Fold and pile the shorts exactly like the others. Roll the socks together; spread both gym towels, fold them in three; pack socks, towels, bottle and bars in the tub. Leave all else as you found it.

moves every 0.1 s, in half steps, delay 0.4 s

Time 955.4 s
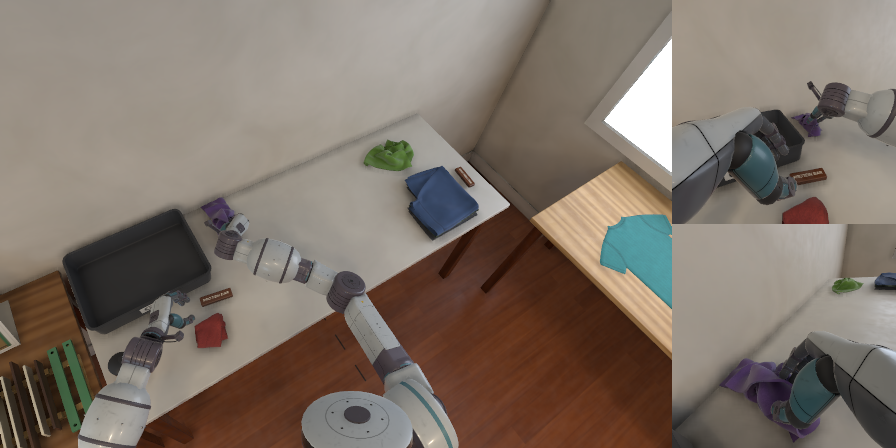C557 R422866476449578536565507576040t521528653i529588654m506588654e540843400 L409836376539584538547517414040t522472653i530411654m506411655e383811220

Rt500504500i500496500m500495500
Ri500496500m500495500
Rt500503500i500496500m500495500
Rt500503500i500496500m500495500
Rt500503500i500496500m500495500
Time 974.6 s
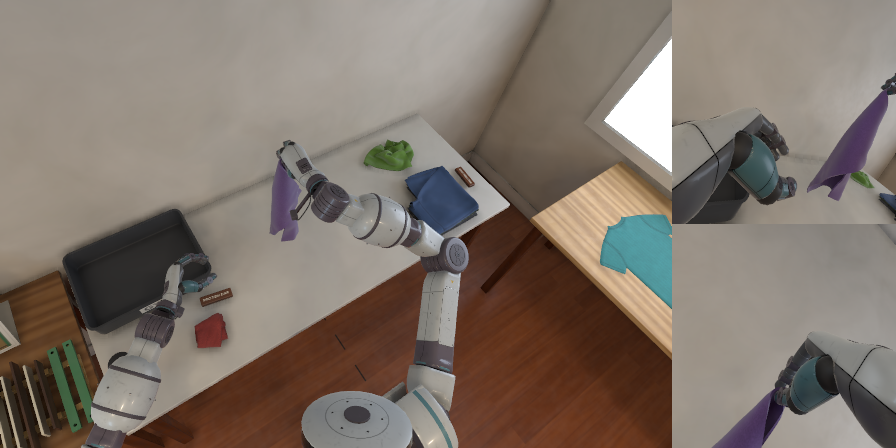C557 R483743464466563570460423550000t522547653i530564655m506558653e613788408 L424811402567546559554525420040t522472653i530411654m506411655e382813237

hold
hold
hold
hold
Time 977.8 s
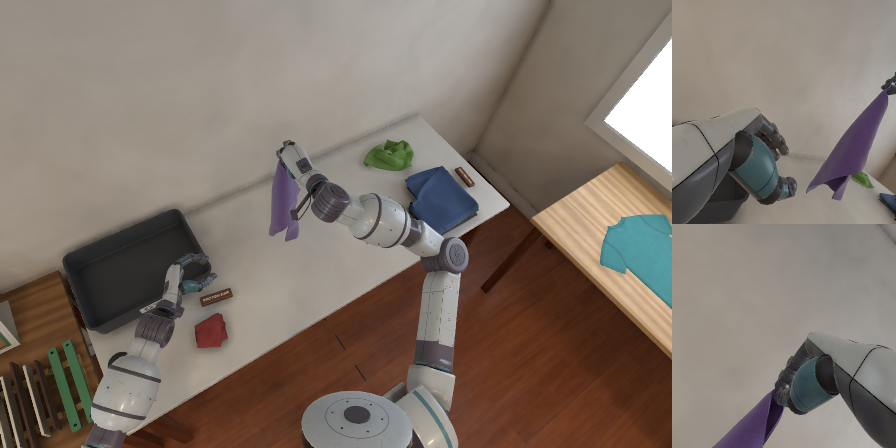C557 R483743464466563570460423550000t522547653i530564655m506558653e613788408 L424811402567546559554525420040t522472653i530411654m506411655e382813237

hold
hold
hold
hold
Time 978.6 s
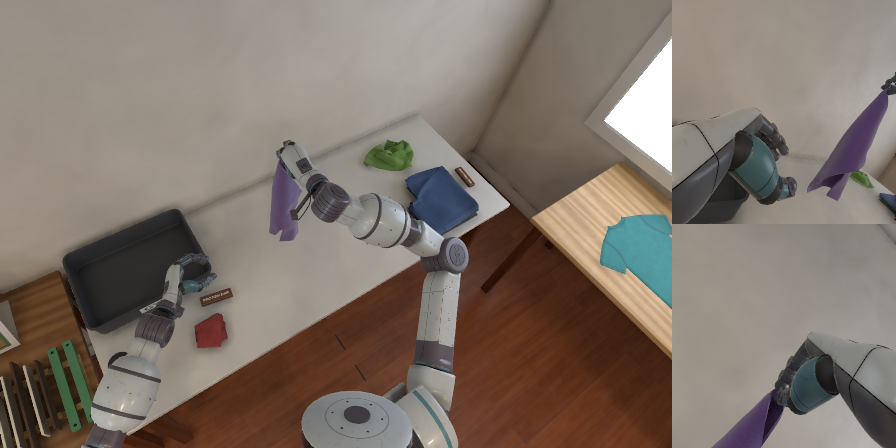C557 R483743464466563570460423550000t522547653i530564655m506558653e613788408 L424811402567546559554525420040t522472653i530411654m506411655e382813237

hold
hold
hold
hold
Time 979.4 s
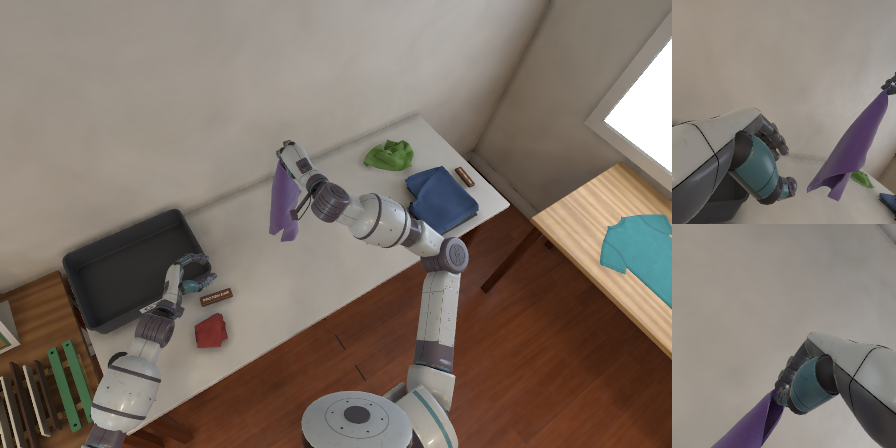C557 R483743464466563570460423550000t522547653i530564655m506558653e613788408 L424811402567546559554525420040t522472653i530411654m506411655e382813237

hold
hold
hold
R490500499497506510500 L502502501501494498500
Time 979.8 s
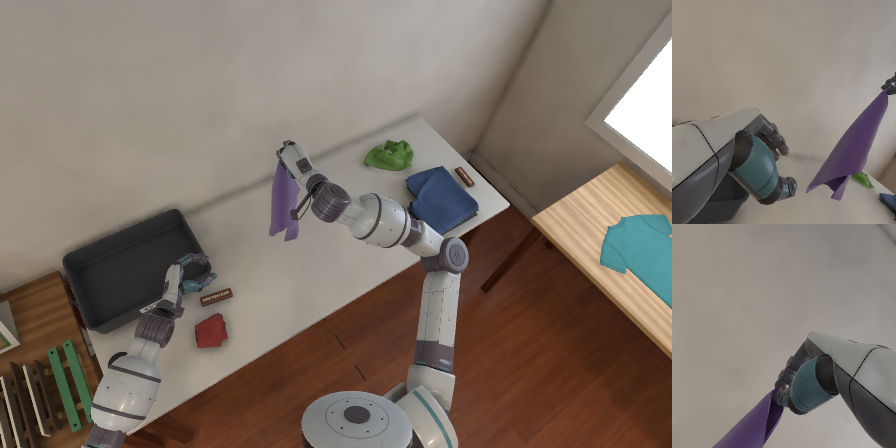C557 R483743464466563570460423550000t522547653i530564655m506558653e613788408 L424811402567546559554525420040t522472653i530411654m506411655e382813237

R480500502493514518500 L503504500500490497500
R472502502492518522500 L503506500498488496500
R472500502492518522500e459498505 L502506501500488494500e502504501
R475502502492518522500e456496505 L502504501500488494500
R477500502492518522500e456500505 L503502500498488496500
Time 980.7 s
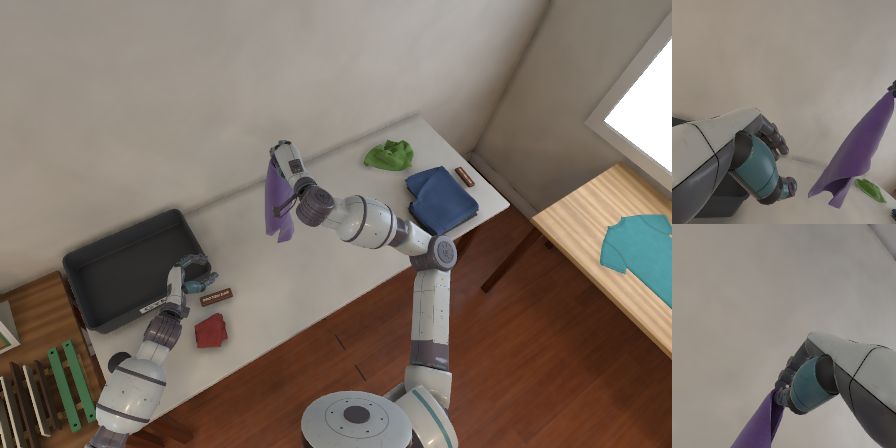C557 R477744465464562569483422561000t522547653i530564655m506558653e603788410 L425812402562543565563522425040t522472653i530411654m506411655e382814237

R475500502492518522500 L502504501498488496500
R475502502492520522500 L504504501500488497500
R475502502492520522500 L504504501500488497500
R473504504492518522500 L503504503500488494500
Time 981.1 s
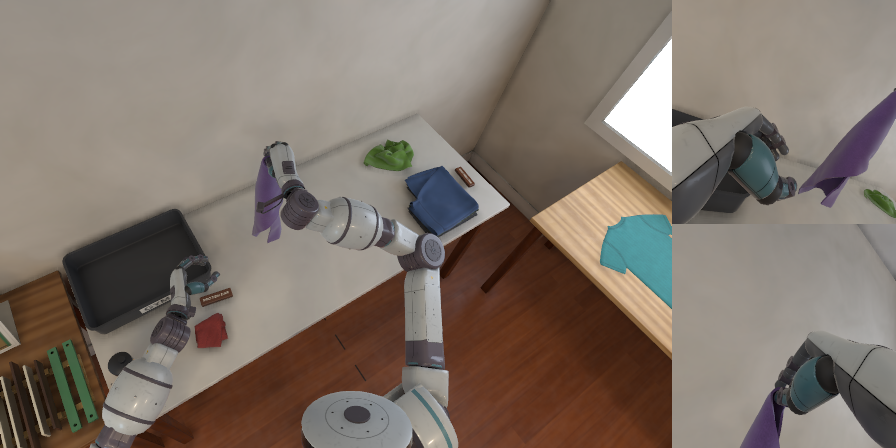C557 R471744465462561569504426567000t522547653i530564655m506558653e593788411 L425813403557542570570520431040t522472653i530411654m506411655e382818238

R475504502492518522500e450496494 L503504503500488494500
R475502502492518522500 L503504503498488496500
R476500500492518522500 L504504501498488496500
R473502501492518522500 L504506501498488496500
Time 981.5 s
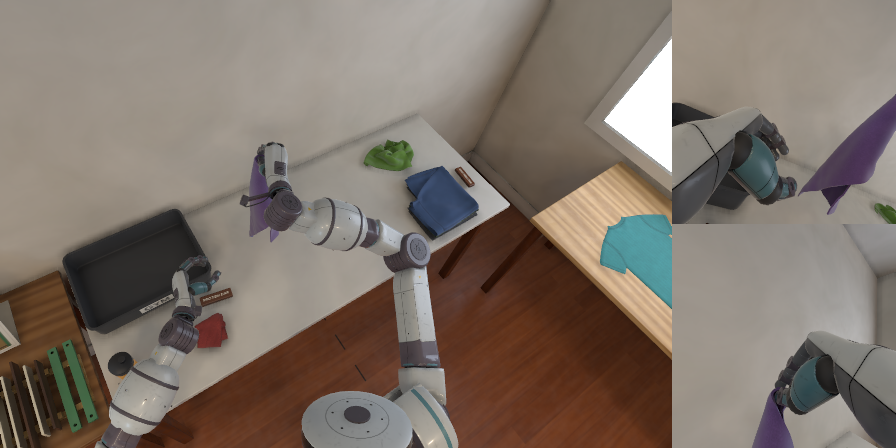C557 R466744466461560570525433570000t522547653i530564655m506558653e581789410 L426814403552541575576517438040t522472653i530411654m506411655e382822240

R472504502492518522500 L503504503500488497500
R473504504492518522500 L503504503501488496500
R475502502490520523500 L503504503500488494500e501502514
R476502500490518523500 L504504501498488496500
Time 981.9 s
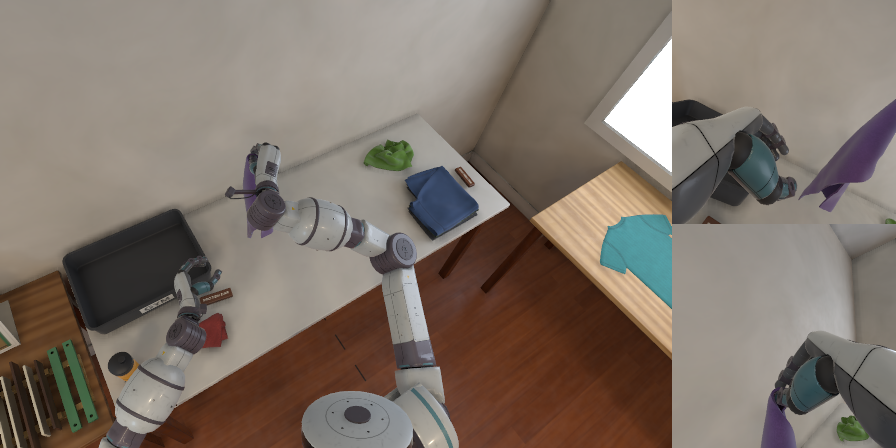C557 R461745466460558571544444570000t522547653i530564655m506558653e570788409 L426815404547540579582514445040t522472653i530411654m506411655e383824242

R474502499492518522500e446486480 L504502501498488496500
R475502502492518522500e447488479 L504506501498488496500
R475500502492518522500 L503504503498486496500
R476504500490518521500 L503504503500486497500
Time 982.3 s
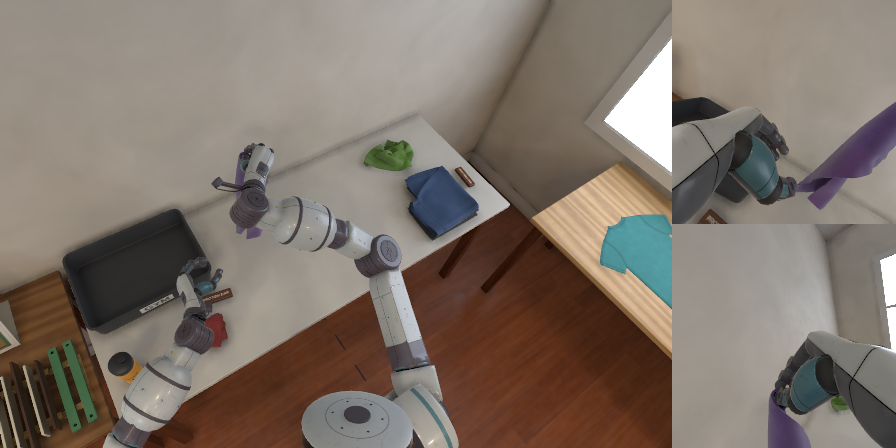C557 R455745467460556572562458567000t522547653i530564655m506558654e558789406 L426816404541538583587511452040t522472653i530411654m506411655e383825245

R483518499493516518500 L506504502500488497500
R491534498495512515500 L504502501500488494500
R496544499494510513500 L503502503500488494500
R497546500494510513500 L505504504498488496500
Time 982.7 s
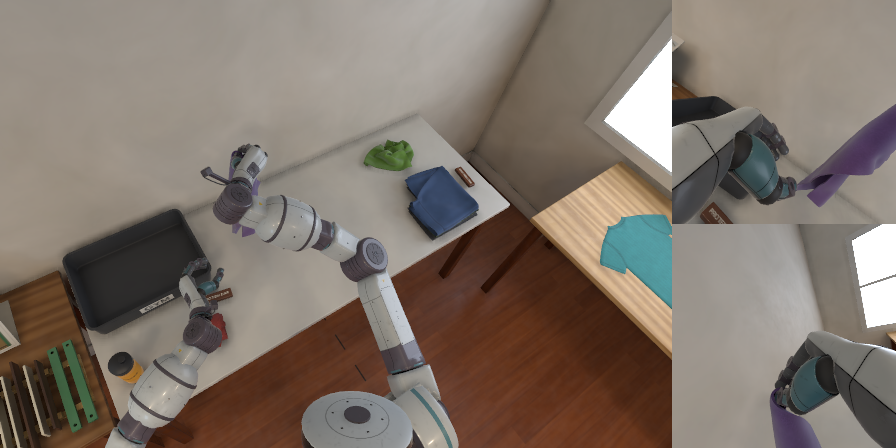C557 R450746467460555574575474560000t522547653i530564655m506558654e546787402 L427817405534538586592507461040t522472653i530411654m506411655e383826248

R494544498495510512500e492522501 L505504504498488496500
R494544495495510512500 L503504503498488496500
R495542493494510513500 L504504501500488497500e505496522
R495542496494510513500 L506504502500488497500
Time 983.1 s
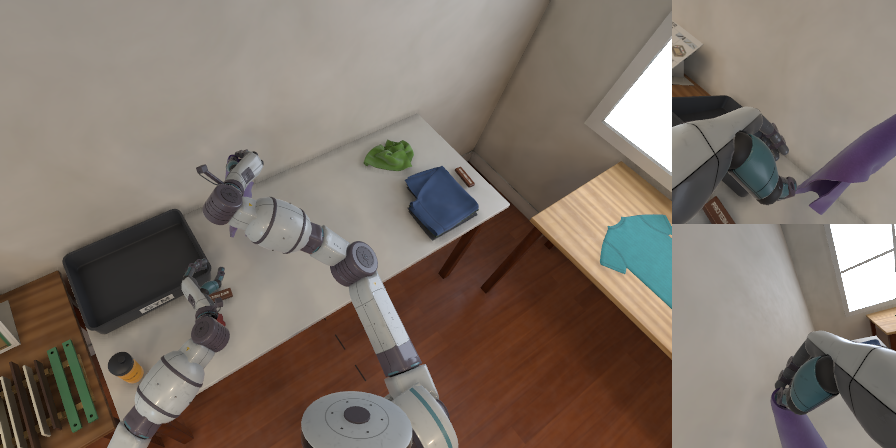C557 R447752467461554574583486554000t522547653i530564655m506558654e540790400 L427817405527537589595504469040t522472653i530411654m506411655e384828253

R496524499
R498510499
hold
R501498498
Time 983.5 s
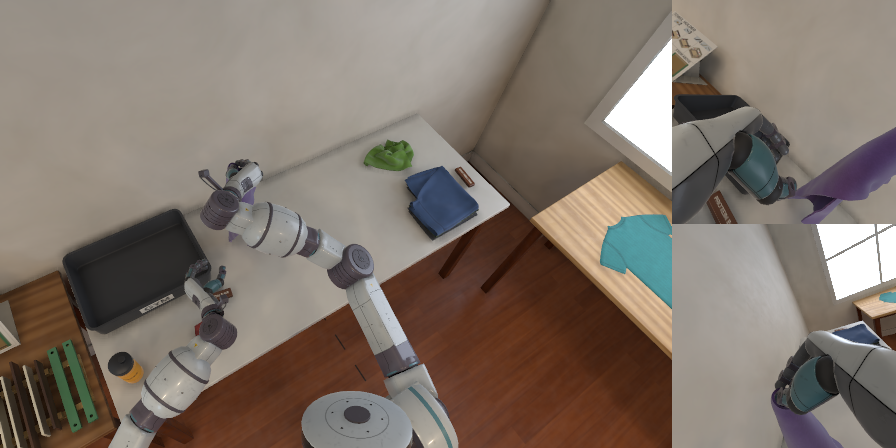C557 R446761466461553575588497548000t522547653i530564655m506558654e538796400 L427818406521537590597501477040t522472653i530411654m506411655e385828257

R500498500500502500500
hold
L499502502
L499504502
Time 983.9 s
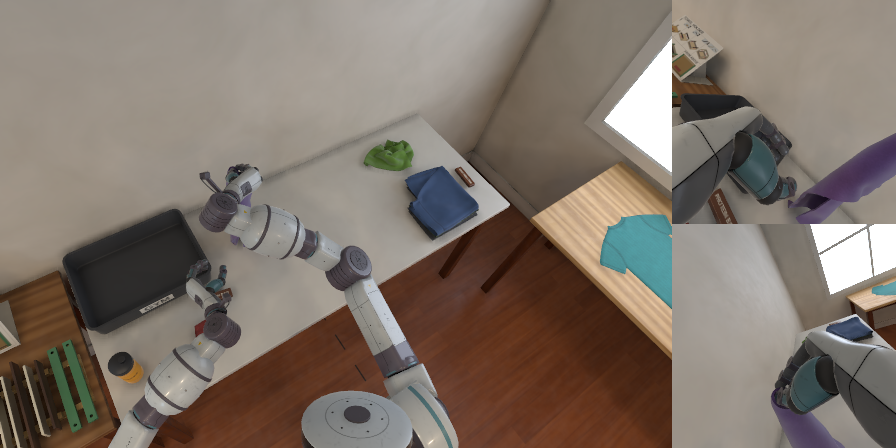C557 R445765466461553575589500546000t522547653i530564655m506558654e537798400 L428819406518537591598500480040t522472653i530411654m506411655e385828259

hold
hold
hold
hold
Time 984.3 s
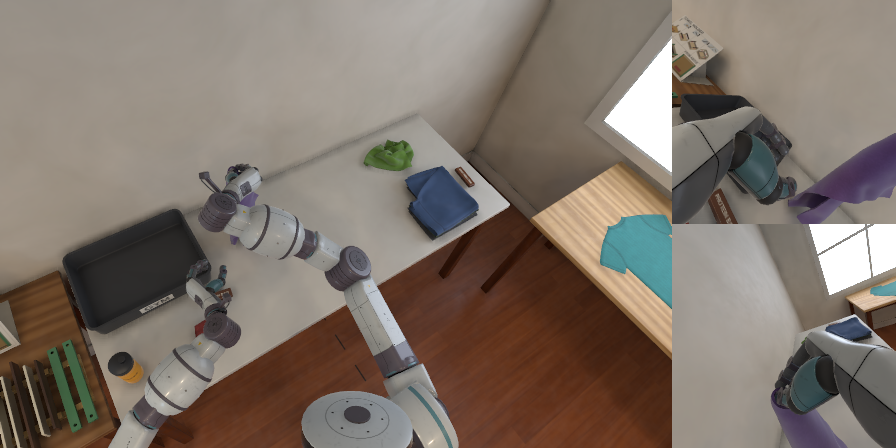C557 R445765466462553576589500545000t522547653i530564655m506558654e537798400 L428819406518537591598500480040t522472653i530411654m506411655e385828259

hold
hold
hold
hold
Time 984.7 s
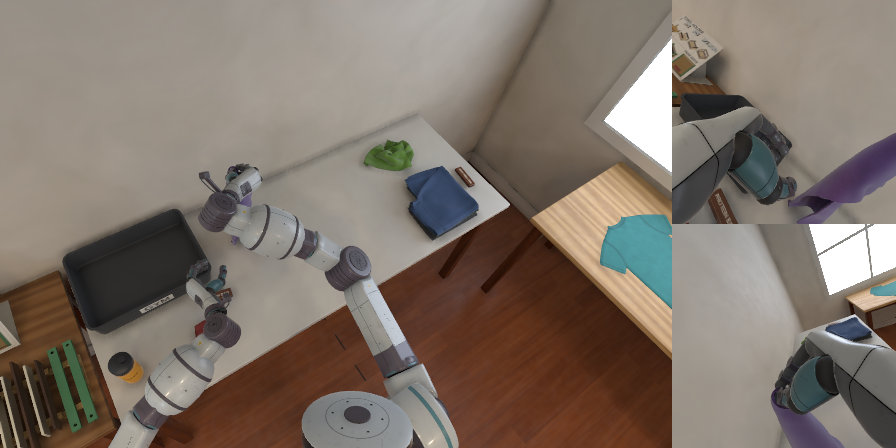C557 R445765466462553576589500545000t522547653i530564655m506558654e537798400 L428819406518537591598500480040t522472653i530411654m506411655e385828259

hold
hold
hold
hold
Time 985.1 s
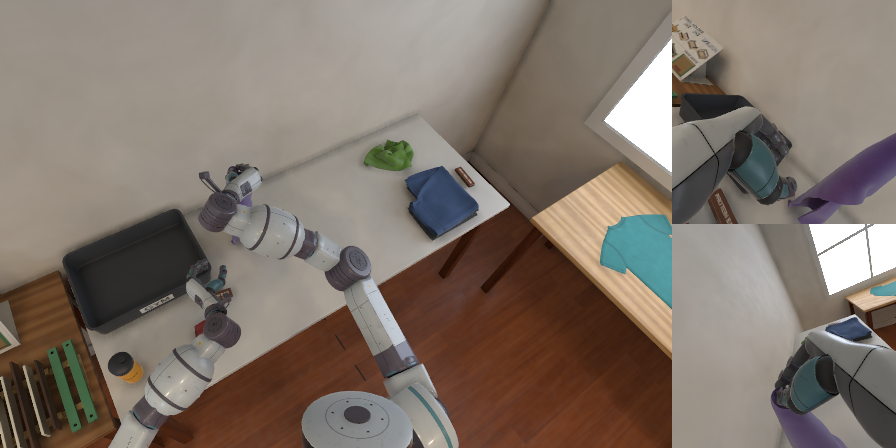C557 R445765466462553576589500545000t522547653i530564655m506558654e537798400 L428819406518537591598500480040t522472653i530411654m506411655e385828259

hold
hold
hold
hold
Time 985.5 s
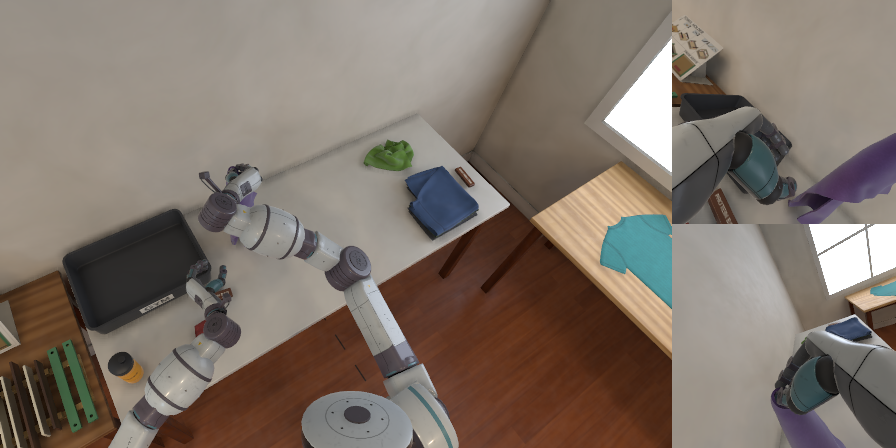C557 R445765466462553576589500545000t522547653i530564655m506558654e537798400 L428819406518537591598500480040t522472653i530411654m506411655e385828259

hold
hold
hold
hold
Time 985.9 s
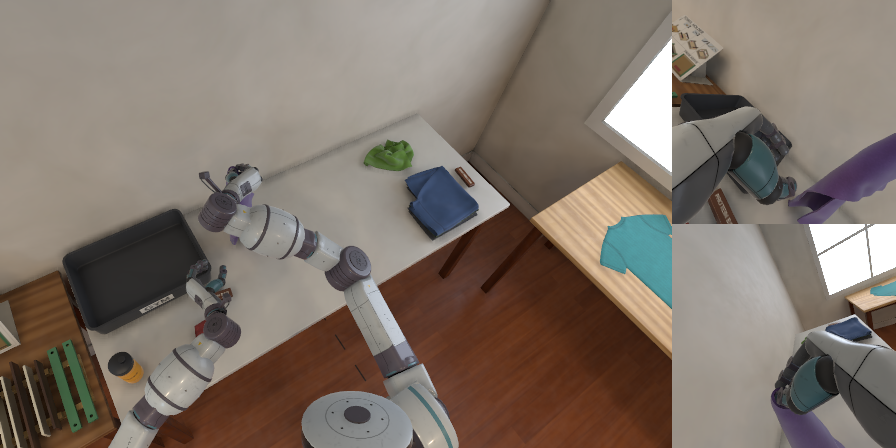C557 R445765466462553576589500545000t522547653i530564655m506558654e537798400 L428819406518537591598500480040t522472653i530411654m506411655e385828259

hold
hold
hold
hold
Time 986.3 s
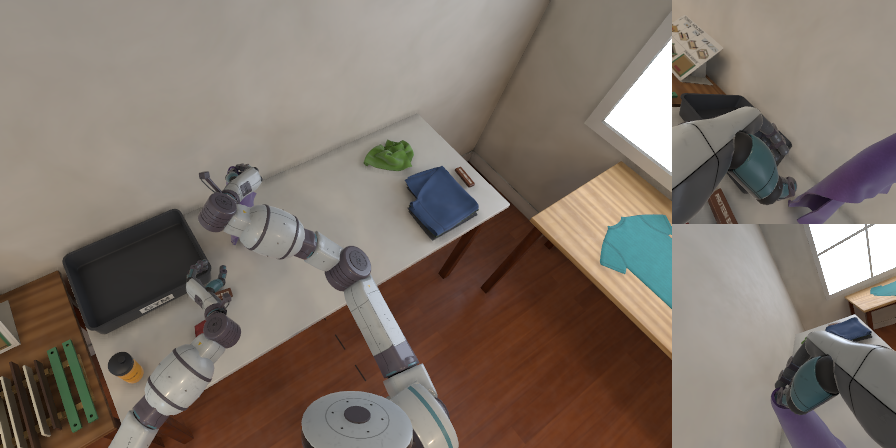C557 R445765466462553576589500545000t522547653i530564655m506558654e537798400 L428819406518537591598500480040t522472653i530411654m506411655e385828259

hold
hold
hold
hold
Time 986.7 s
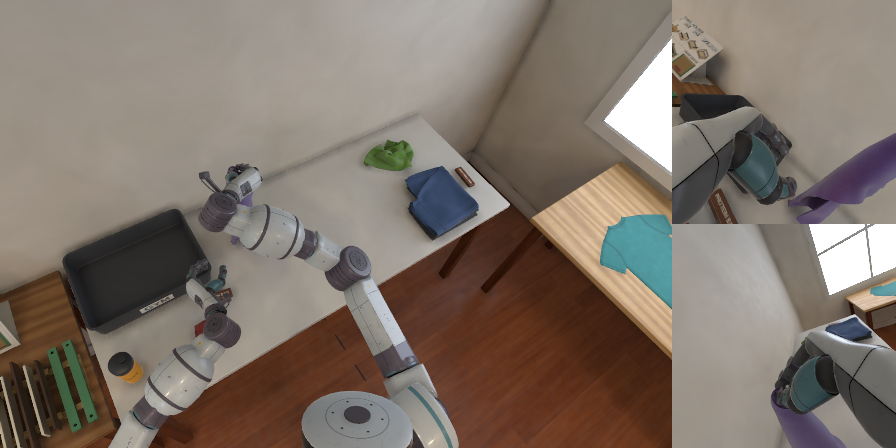C557 R445765466462553576589500545000t522547653i530564655m506558654e537798400 L428819406518537591598500480040t522472653i530411654m506411655e385828259

hold
hold
hold
hold
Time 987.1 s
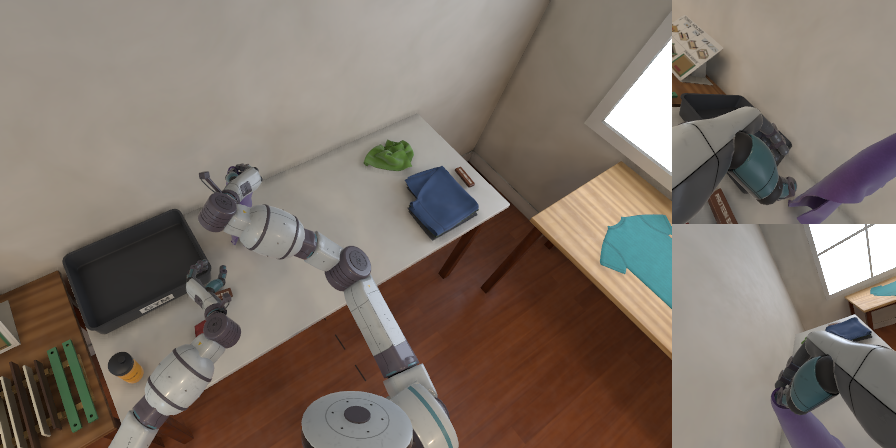C557 R445765466462553576589500545000t522547653i530564655m506558654e537798400 L428819406518537591598500480040t522472653i530411654m506411655e385828259

hold
hold
hold
hold
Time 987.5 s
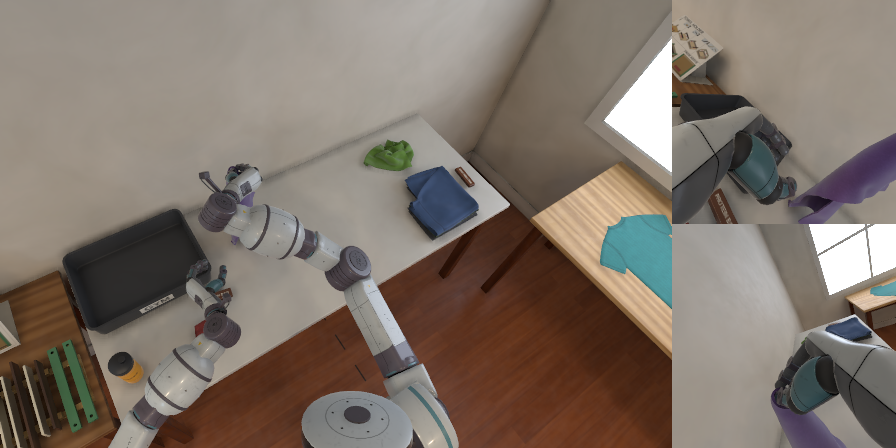C557 R445765466462553576589500545000t522547653i530564655m506558654e537798400 L428819406518537591598500480040t522472653i530411654m506411655e385828259

hold
hold
hold
hold
hold
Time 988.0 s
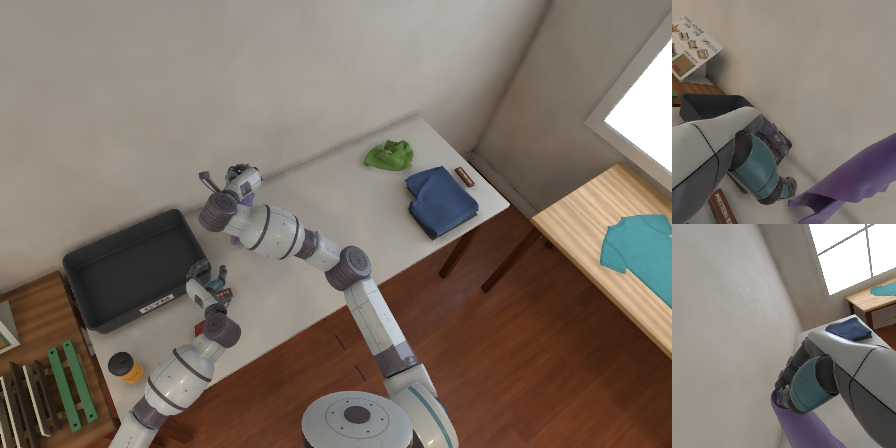C557 R445765466462553576589500545000t522547653i530564655m506558654e537798400 L428819406518537591598500480040t522472653i530411654m506411655e385828259

hold
hold
hold
hold
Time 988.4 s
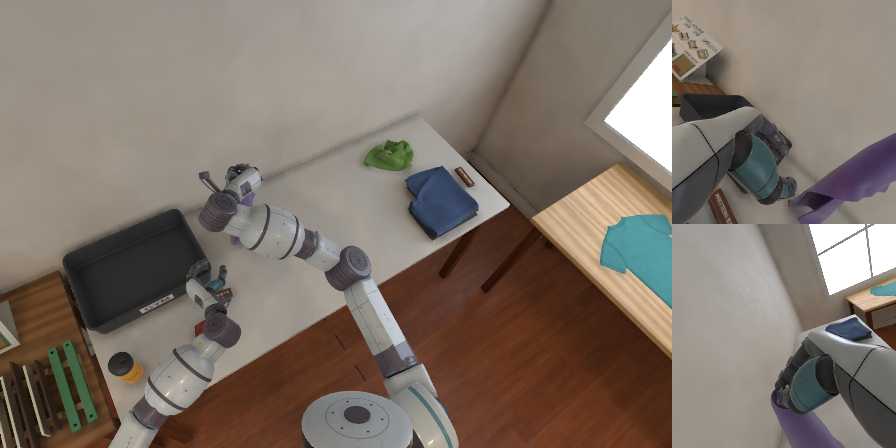C557 R445765466462553576589500545000t522547653i530564655m506558654e537798400 L428819406518537591598500480040t522472653i530411654m506411655e385828259

hold
hold
hold
hold
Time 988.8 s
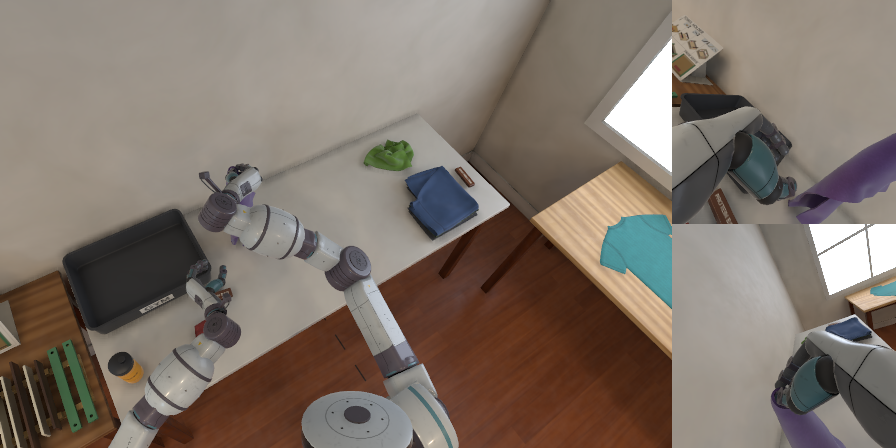C557 R445765466462553576589500545000t522547653i530564655m506558654e537798400 L428819406518537591598500480040t522472653i530411654m506411655e385828259

hold
hold
hold
hold
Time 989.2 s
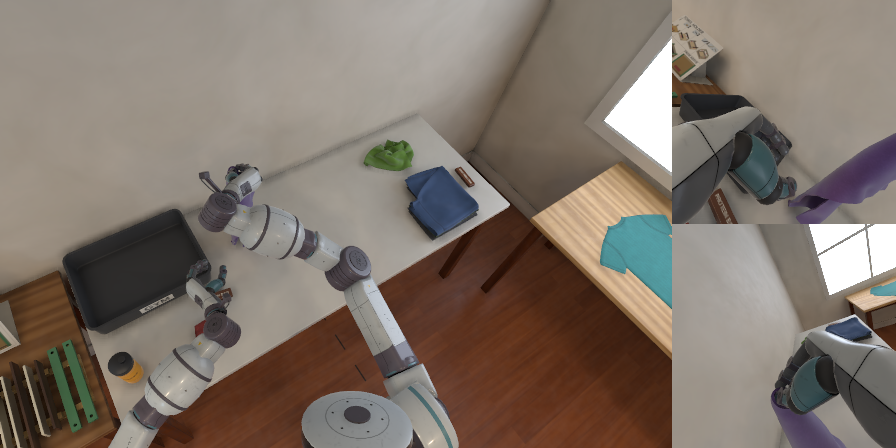C557 R445765466462553576589500545000t522547653i530564655m506558654e537798400 L428819406518537591598500480040t522472653i530411654m506411655e385828259

hold
hold
hold
hold
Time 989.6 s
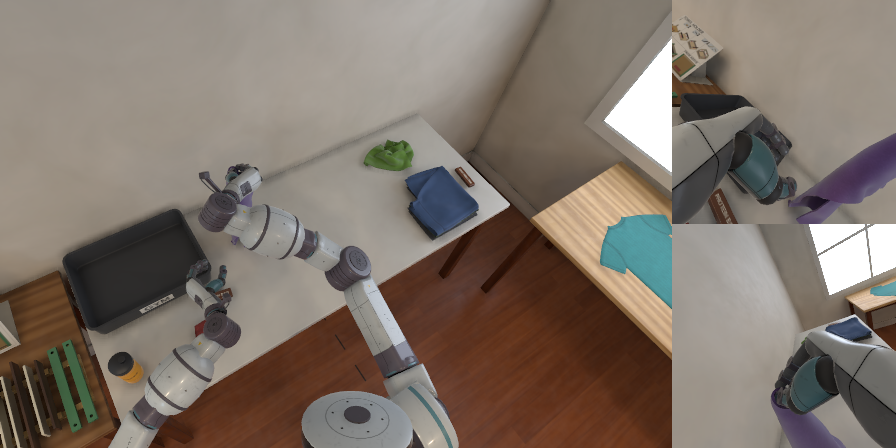C557 R445765466462553576589500545000t522547653i530564655m506558654e537798400 L428819406518537591598500480040t522472653i530411654m506411655e385828259

hold
hold
hold
hold
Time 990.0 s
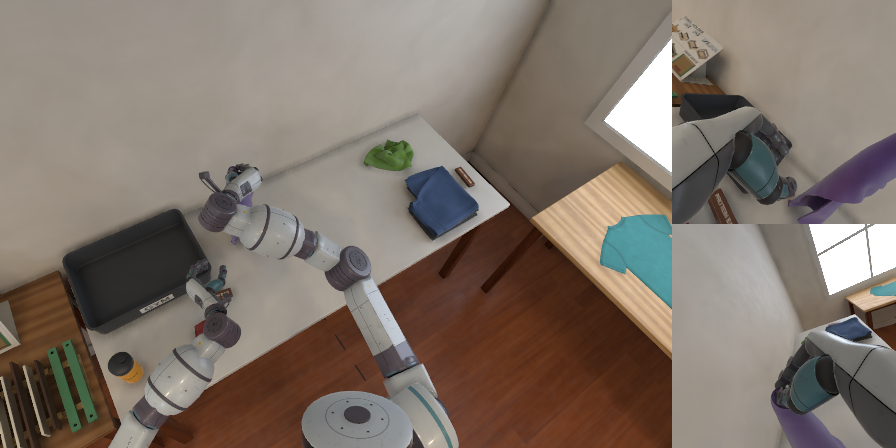C557 R445765466462553576589500545000t522547653i530564655m506558654e537798400 L428819406518537591598500480040t522472653i530411654m506411655e385828259

hold
hold
hold
L505518522497504500500t500503500i500498500m500498499
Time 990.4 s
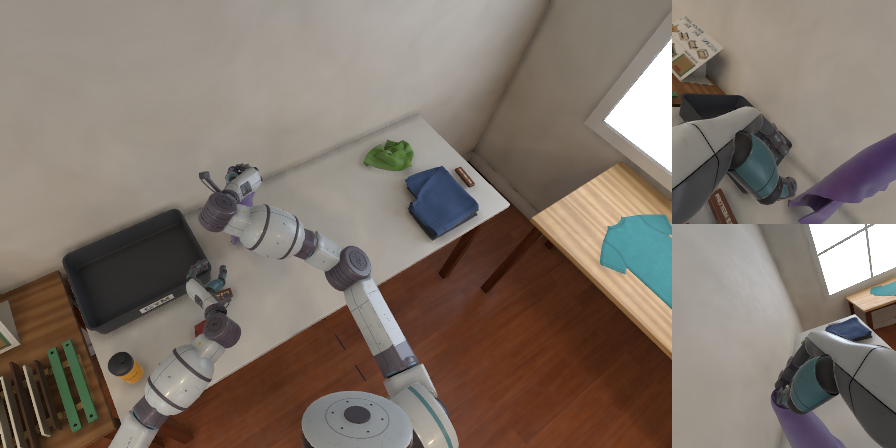C557 R445765466462553576589500545000t522547653i530564655m506558654e537798400 L428819406518537591598500480040t522472653i530411654m506411655e385828259

L510538543496510502500
L514550554496512502500m500498500e510516532
L511550552496512502500e508514528
L512546550496512502500e509514529
L514546549496512502500e509518526
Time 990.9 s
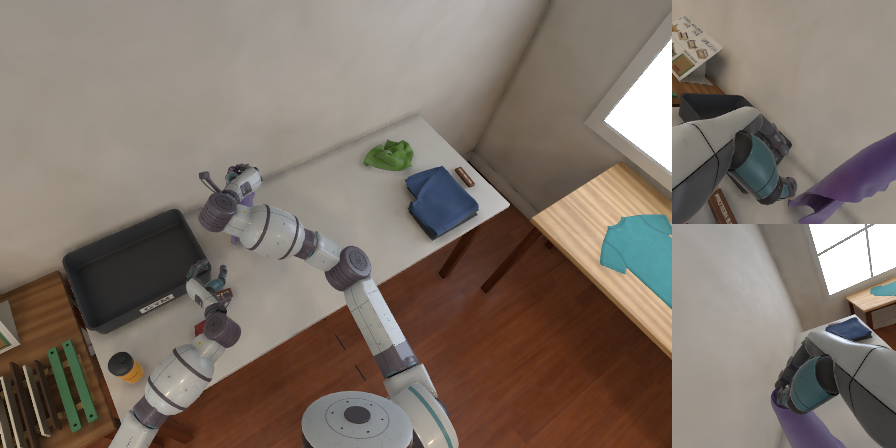C557 R446764466462553576589500545000t522547653i530564655m506558654e537798400 L428820408519538590598500479041t522472653i530411654m506411655e385829260

L515546550496512502500e511516530
L512548550496512502500e512516532
L511548552496512502500e512514532
L512548550496512502500e514514533
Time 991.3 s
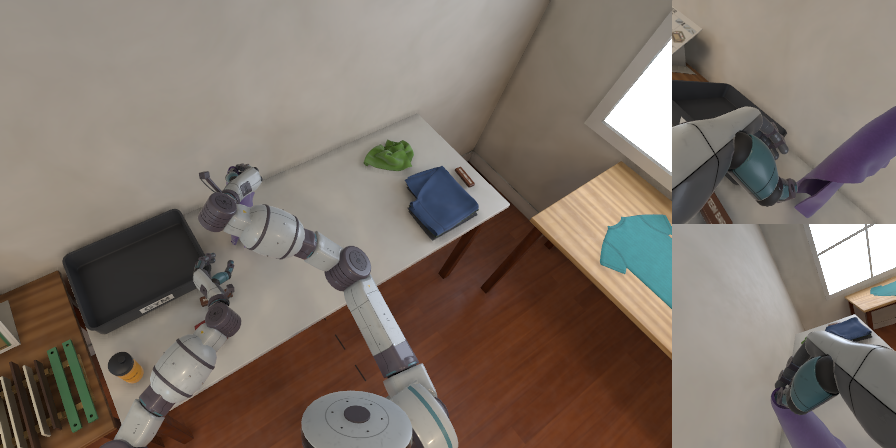C557 R445765466462553576589500545000t522547653i530564655m506558654e536798400 L431830419527542587596501471045t521475653i530409654m506409655e387832267

L514548551496512502500e515514534
L514546551496512502500e515512534
L514548551496514502500e517510536
L512548550496512502500e517510536
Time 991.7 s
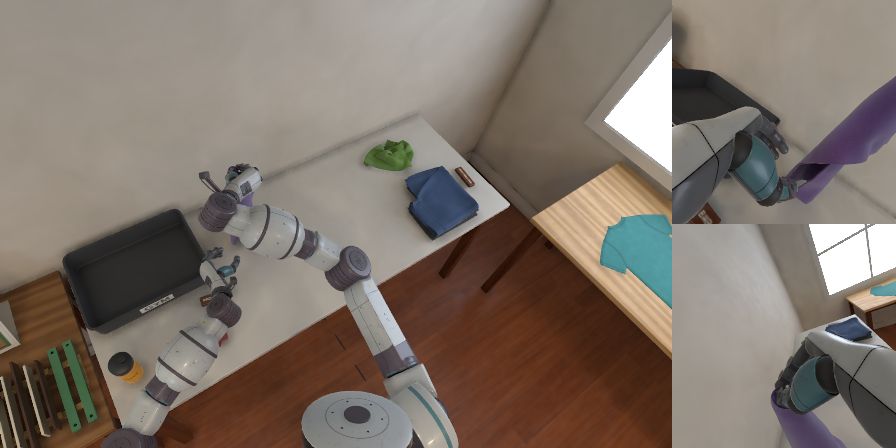C557 R446765466462553576589500545000t522547653i530564655m506558654e537798400 L434840430534545583593501462045t521475653i530409654m506409655e390835274

L512546550496512502500e518508537
L512546547496512502500e518508537
L508528531e513504524
hold
